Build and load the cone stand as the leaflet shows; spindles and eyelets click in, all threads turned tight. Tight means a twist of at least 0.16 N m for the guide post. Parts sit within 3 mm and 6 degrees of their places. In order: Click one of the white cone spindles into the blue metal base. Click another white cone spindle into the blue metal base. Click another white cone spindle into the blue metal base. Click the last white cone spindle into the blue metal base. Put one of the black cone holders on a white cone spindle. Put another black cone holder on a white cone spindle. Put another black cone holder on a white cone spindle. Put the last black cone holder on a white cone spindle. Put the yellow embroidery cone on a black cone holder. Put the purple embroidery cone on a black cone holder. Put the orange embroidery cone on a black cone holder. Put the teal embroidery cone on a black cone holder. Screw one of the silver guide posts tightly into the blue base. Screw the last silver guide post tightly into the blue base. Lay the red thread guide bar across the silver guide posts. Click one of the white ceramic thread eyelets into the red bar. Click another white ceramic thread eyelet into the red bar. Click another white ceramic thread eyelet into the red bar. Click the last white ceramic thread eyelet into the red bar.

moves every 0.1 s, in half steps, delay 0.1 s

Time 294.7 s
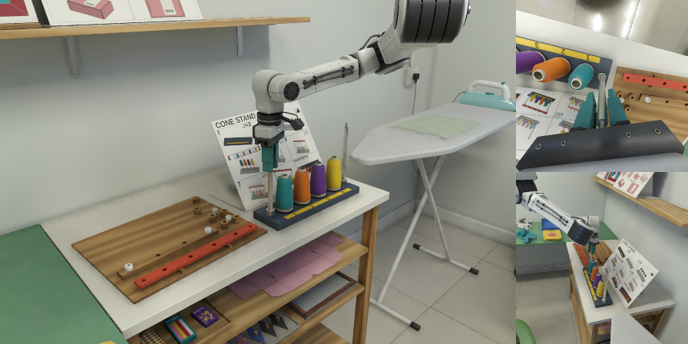C522 R508606517500600500466500406023e589532538

R500498500500388500500
R500500500500388500500e478450512
R500500500500388500500
R500500500500388500500
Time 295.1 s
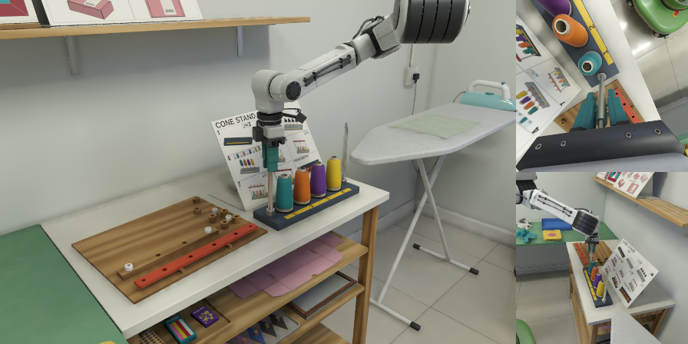C522 R508606517500600500553500415023e584519542

R502498500498388500500e480448508
R500498500500390500500
R500498500500390500500
R500500498500388500500
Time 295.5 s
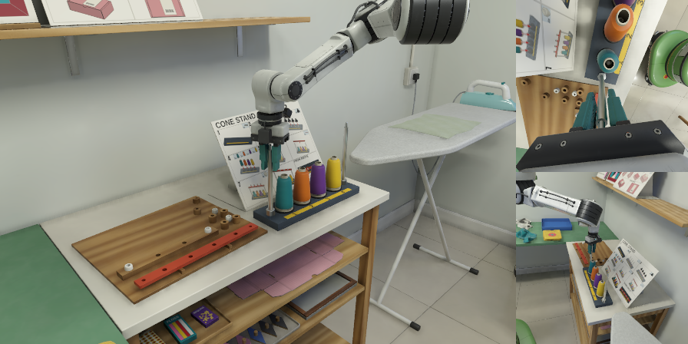C522 R508606517500600500598500478023e580509543

R500500500500388500500e472452502
R500500500500388500500
R500498500500388500500
R500498500500388500500
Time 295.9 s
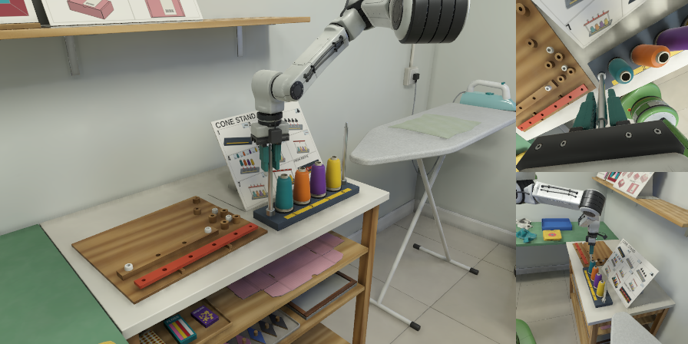C522 R508606517500600500584500555023e574500543

R500498500500388500500
R500498500500388500500e490486498
R500500500500390500500
R502500500500396500500
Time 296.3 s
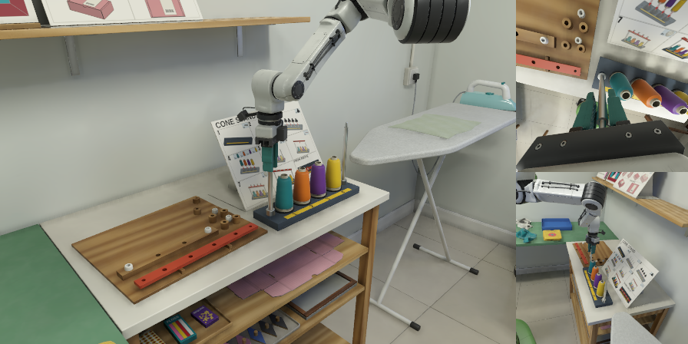C522 R508606517500600500519500598023e571495543

R500500500500432500500
hold
hold
R500498500500500500477
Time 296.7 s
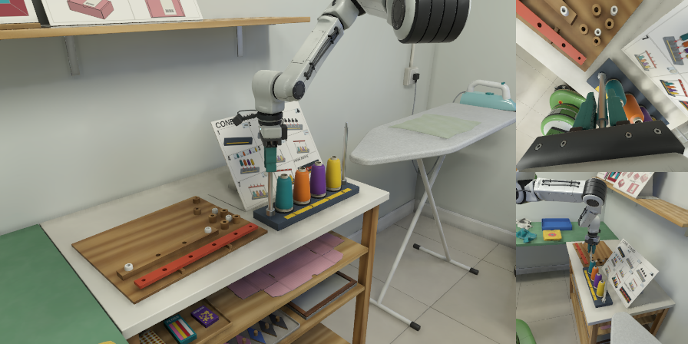C522 R508606517500600500489500599023e569492542

hold
hold
hold
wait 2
R500500500500508500500
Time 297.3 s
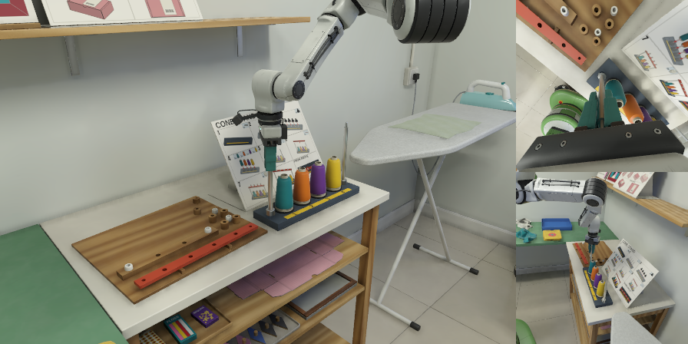C522 R508606517500600500489500599014e569492542

R500500500500544500500
R502500500500584500500
R502500500500608500500
R500500500500612500500
